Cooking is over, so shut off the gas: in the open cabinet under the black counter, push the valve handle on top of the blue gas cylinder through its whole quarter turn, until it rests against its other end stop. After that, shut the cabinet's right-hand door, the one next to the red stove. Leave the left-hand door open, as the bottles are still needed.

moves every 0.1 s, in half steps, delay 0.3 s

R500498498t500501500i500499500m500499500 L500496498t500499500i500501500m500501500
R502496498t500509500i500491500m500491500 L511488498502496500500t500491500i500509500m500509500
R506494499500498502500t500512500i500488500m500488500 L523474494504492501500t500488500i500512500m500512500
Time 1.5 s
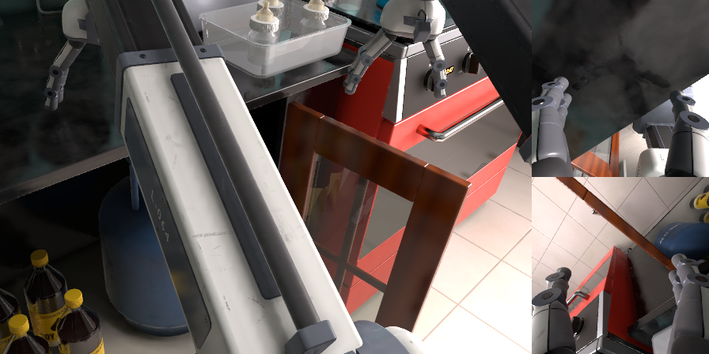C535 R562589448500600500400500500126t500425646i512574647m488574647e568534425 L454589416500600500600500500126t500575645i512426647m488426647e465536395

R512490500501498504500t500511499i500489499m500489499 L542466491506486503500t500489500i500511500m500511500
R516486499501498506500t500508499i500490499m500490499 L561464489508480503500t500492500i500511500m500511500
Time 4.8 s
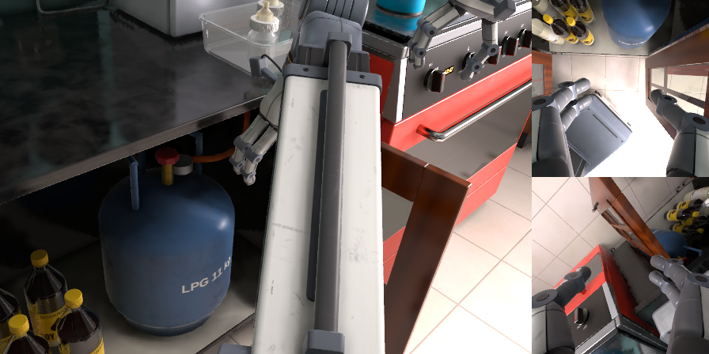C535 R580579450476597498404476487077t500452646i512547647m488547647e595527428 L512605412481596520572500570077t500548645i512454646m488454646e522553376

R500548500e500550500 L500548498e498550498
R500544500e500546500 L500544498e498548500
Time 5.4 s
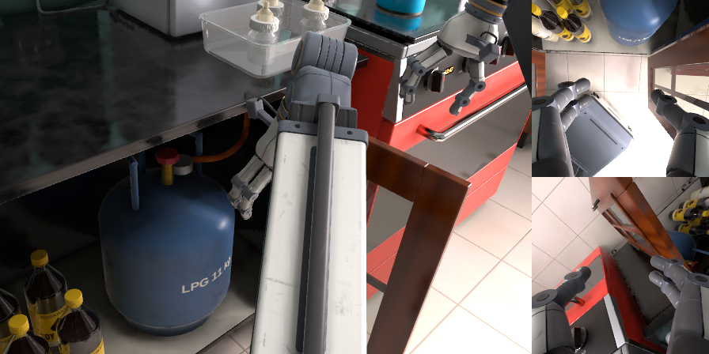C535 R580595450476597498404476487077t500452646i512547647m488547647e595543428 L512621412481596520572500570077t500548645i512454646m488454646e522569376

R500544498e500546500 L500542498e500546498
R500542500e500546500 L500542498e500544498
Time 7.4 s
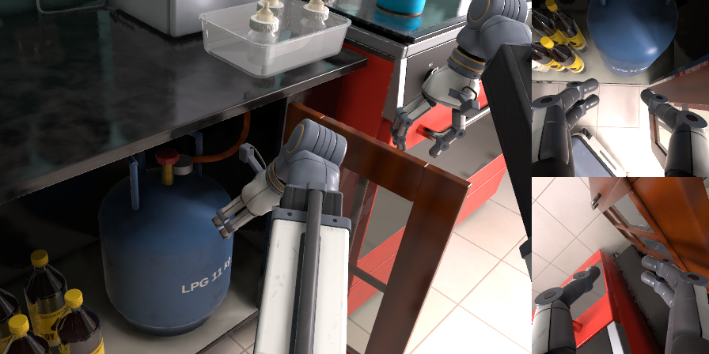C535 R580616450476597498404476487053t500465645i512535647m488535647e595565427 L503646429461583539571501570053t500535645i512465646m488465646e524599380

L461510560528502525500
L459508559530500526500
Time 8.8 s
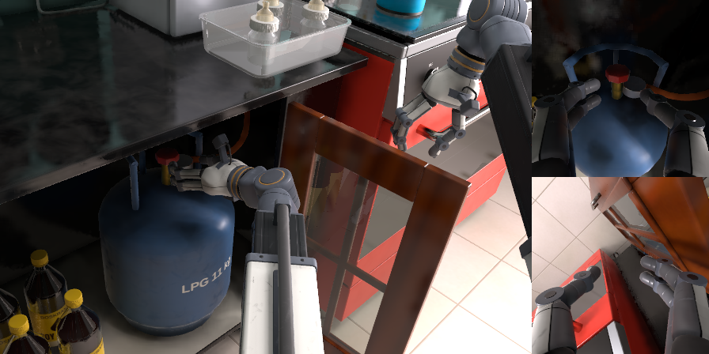C535 R580616450476597498404476487052t500465646i512534646m488534646e595565428 L478647465435531570573500568051t500535646i512466647m488466647e517626398

L475496524495492493500
L467498535491488492500
L465500534491490492500
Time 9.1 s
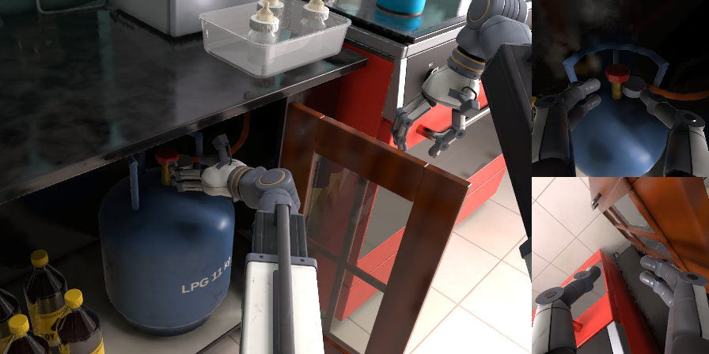C535 R580616450476597498404476487052t500465646i512534646m488534646e595565428 L478647465435531570573500568051t500535646i512466647m488466647e517626398

L468504531495492495500
L473506524
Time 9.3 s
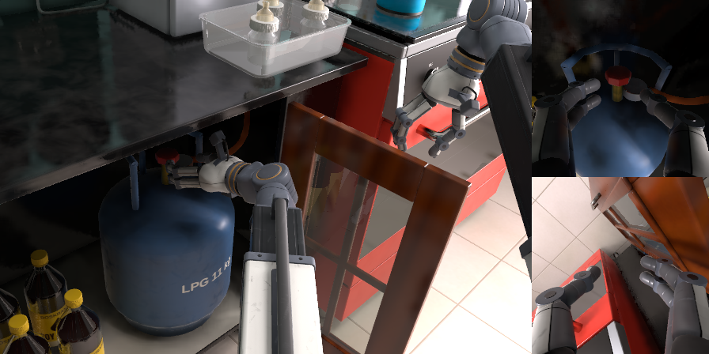C535 R580616450476597498404476487052t500465646i512534646m488534646e595565428 L475647468434533567571499570051t500535646i512466647m488466647e516625402

L476508522
L476508520
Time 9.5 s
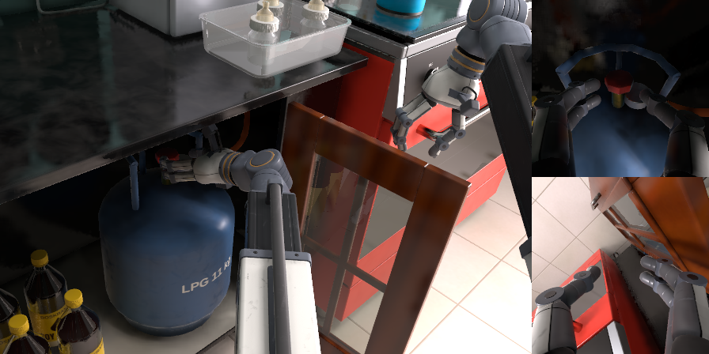C535 R580616450476597498404476487052t500465646i512534646m488534646e595565427 L471648472432538563568500573051t500535646i512466647m488466647e514623408

L469504515
L464500506
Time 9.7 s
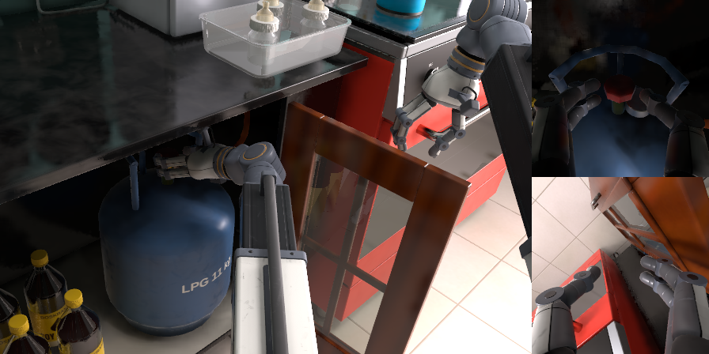C535 R580616450476597498404476487052t500465646i512534646m488534646e595565427 L468649474432539562567500574051t500535646i512466647m488466647e512624412

L471498491
L482498476
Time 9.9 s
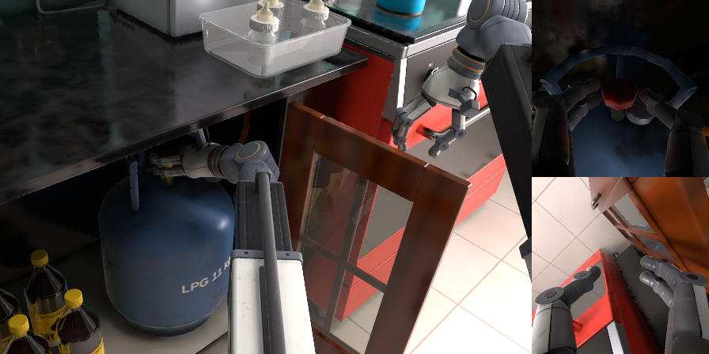C535 R580616450476597498404476487052t500465646i512534646m488534646e595565427 L466650477432539562567500574051t500535646i512466647m488466647e510625414

L490498476
L497498481t500493499
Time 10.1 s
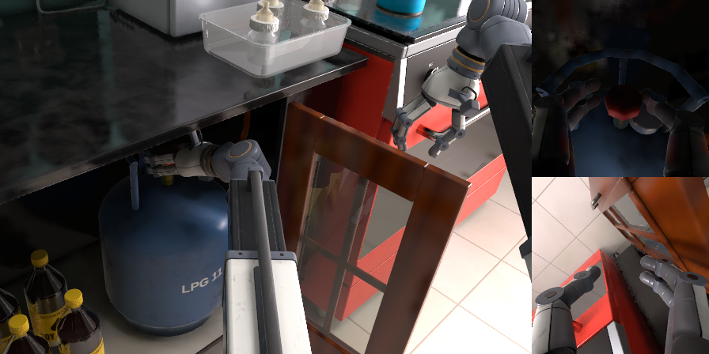C535 R580616450476597498404476487052t500465646i512534646m488534646e595565428 L462650478432539562567500574052t500535646i512466647m488466647e506625415

R500498498 L503498484t500488499
L507498485t500485498
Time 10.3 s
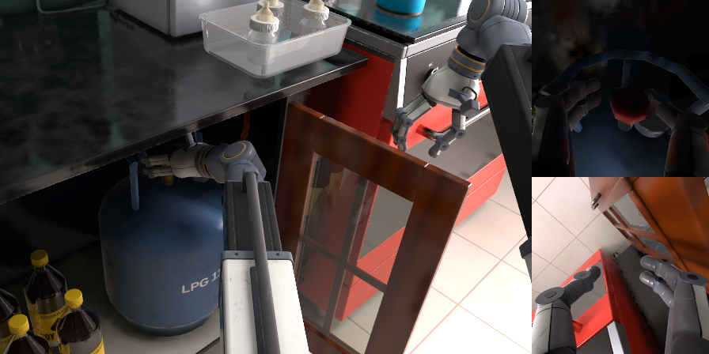C535 R580616450476597498404476487052t500465646i512534646m488534646e595565428 L461650476432538562567500574058t500542646i512466647m488466647e505625414

L509498485t500483498
L507498483t500481497
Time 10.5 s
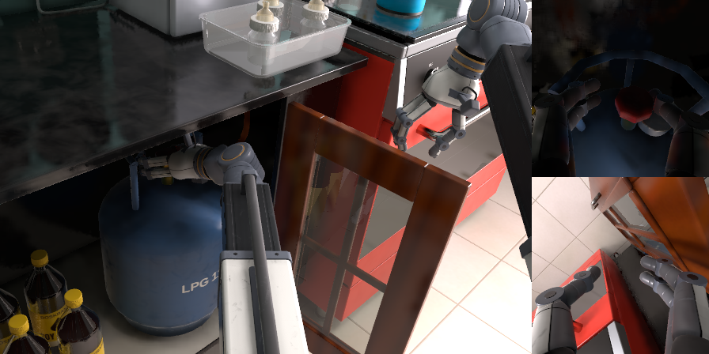C535 R580616450476597498404476487052t500465646i512534646m488534646e595565427 L460650475432538562567499574062t500546646i512466647m488466647e505625413

L506498481t500480497
L504498480t500478497
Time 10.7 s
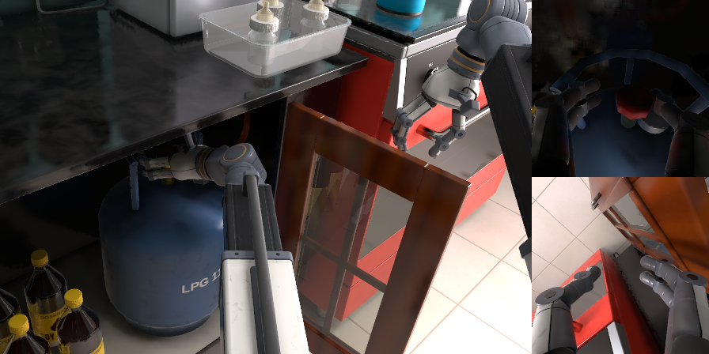C535 R580616450476597498404476487052t500465646i512534646m488534646e595565427 L461650475432538562567499574062t500546646i512466647m488466647e506625412

L500498480t500477496
L498498479t500475496
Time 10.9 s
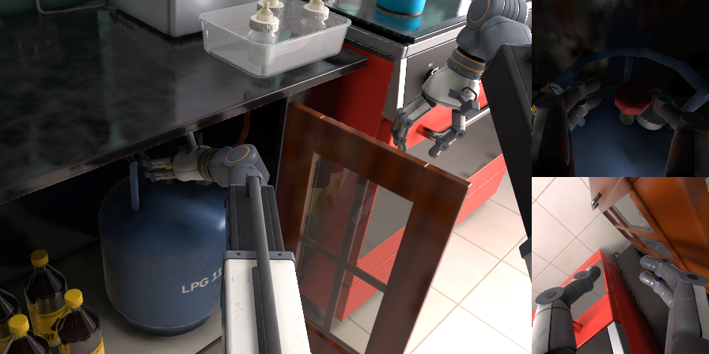C535 R580616450476597498404476487052t500465646i512534646m488534646e595565427 L462650474432538562567499574061t500545646i512466647m488466647e507625411

L496498479t500474495
L493498480t500474495
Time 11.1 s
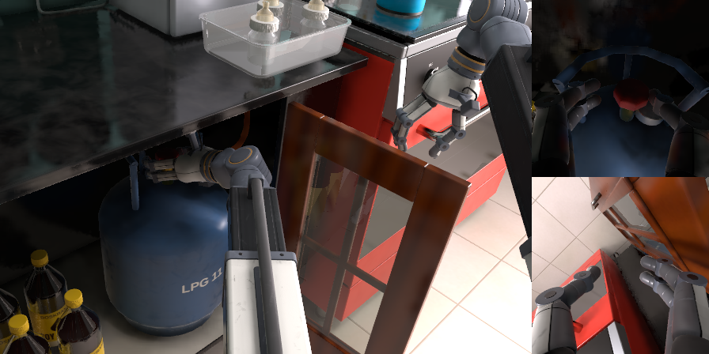C535 R580616450476597498404476487052t500465646i512534646m488534646e595565427 L464650473432538562567499574060t500544646i512466647m488466647e508625410

L491498480t500474495
L487498481t500475495
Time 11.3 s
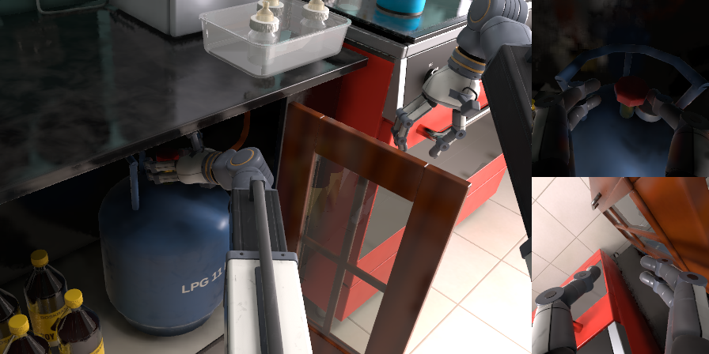C535 R580616450476597498404476487052t500465646i512534646m488534646e595565427 L465650472432538563568499573059t500543646i512466647m488466647e508625409

L485498483t500476495
L483498481
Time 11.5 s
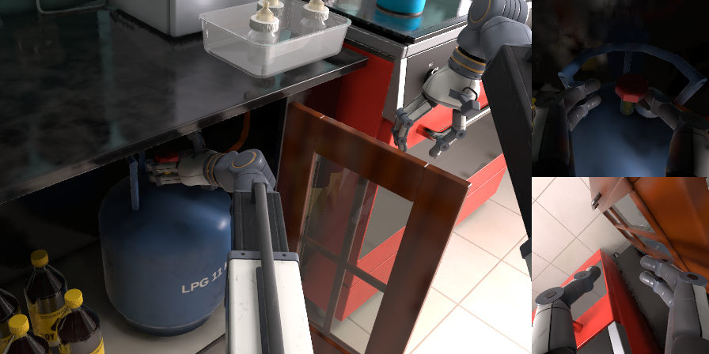C535 R580616450476597498404476487052t500465646i512534646m488534646e595565427 L466650471433539563568500573056t500539645i512466647m488466647e509625408

L483498481t500476495
L481500484
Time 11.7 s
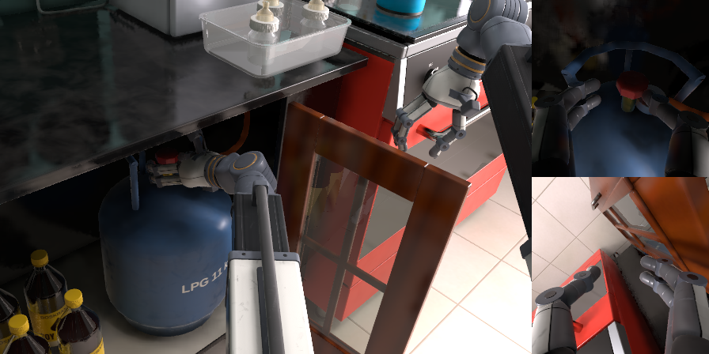C535 R580616450476597498404476487052t500465646i512534646m488534646e595565427 L466650470433538563569500573054t500537645i512466647m488466647e509625406

hold
hold
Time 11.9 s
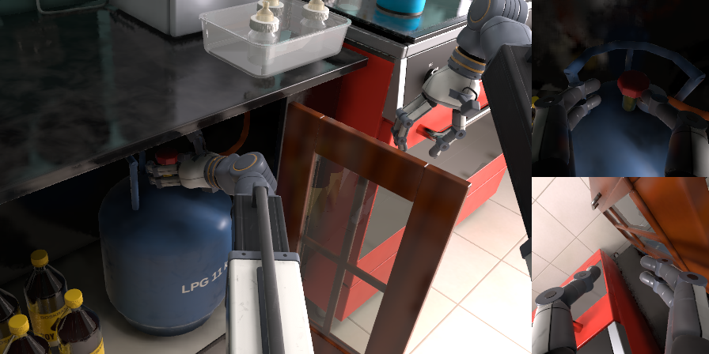C535 R580616450476597498404476487052t500465646i512534646m488534646e595565427 L466650469433538564569499573051t500535645i512466647m488466647e509625405

hold
L497500485
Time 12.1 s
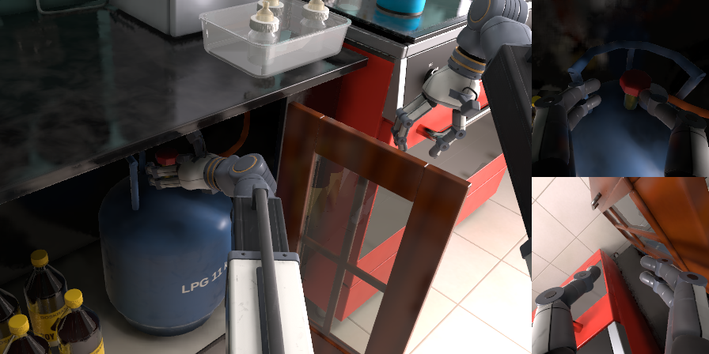C535 R580616450476597498404476487052t500465646i512534646m488534646e595565427 L466650468433538564569499572051t500535645i512466647m488466647e509625404

L516496477
L534488468t500483496
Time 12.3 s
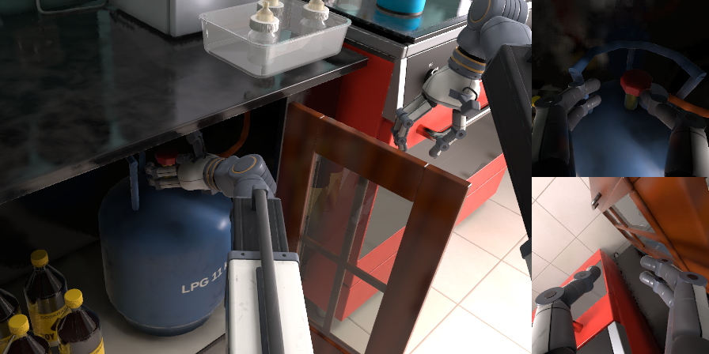C535 R580616450476597498404476487052t500465646i512534646m488534646e595565427 L466650468433538564569499572052t500535645i512466647m488466647e509625404

L554478461t500510503
R500496498 L567484443498498500500t500519505
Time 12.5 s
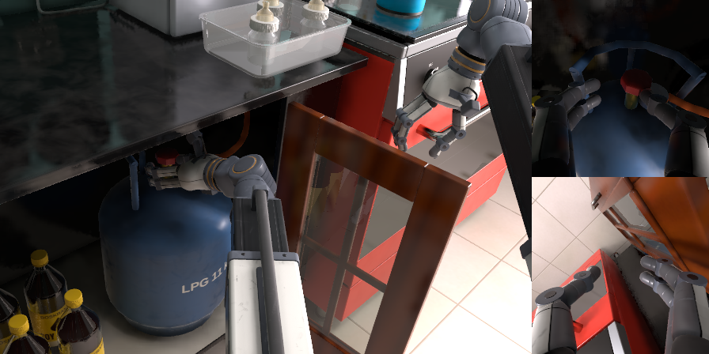C535 R580616450476597498404476487052t500465646i512534646m488534646e595565428 L467650467433538564569499573047t500530645i512466647m488466647e510625403

L574494428494496499500t500518504
L576490420492496499500
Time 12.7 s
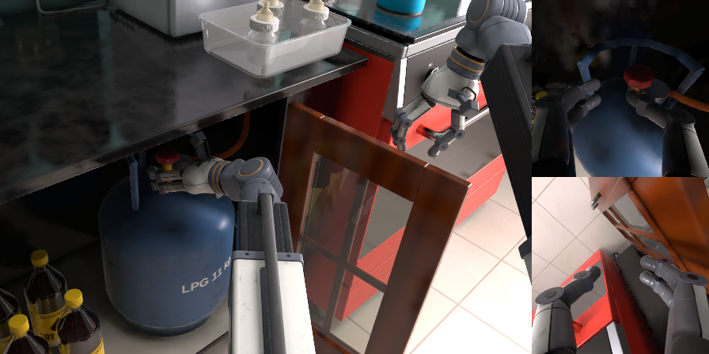C535 R580616450476597498404476486052t500465646i512534646m488534646e595565428 L469649464432539562567500574031t500515641i512466647m488466647e512624401

R499498496 L572478418491496496500
R488498486 L566460419487496496500
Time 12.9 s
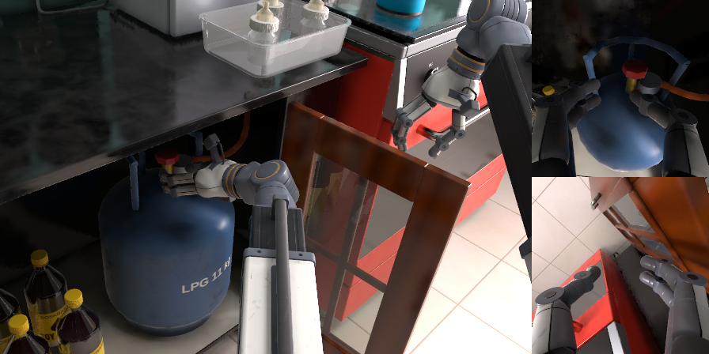C535 R580616450476597498404476487052t500465646i512534646m488534646e595565428 L476648458432539562567500574042t500525644i512466647m488466647e518622395

R478500474 L559444421483496493500t500501500
R474500465 L548426427481496490500
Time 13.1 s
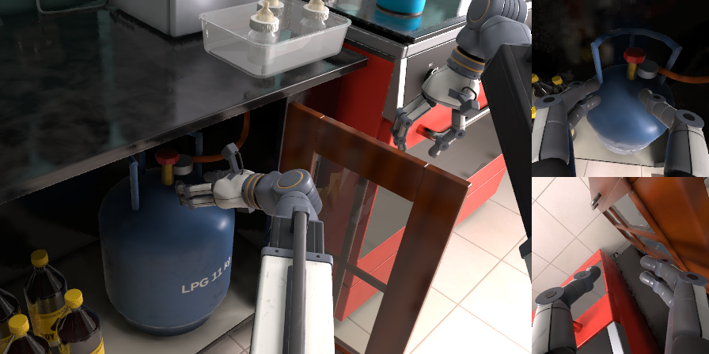C535 R580616450476597498404476487052t500465646i512534646m488534646e595565428 L484647450431541560566502575050t500533646i512466647m488466647e525621389

R473500460502500500500 L537414434480496488500t500504500i500496500m500496500
R470500454504496503500 L523406439480498488500t500512500i500488500m500488500
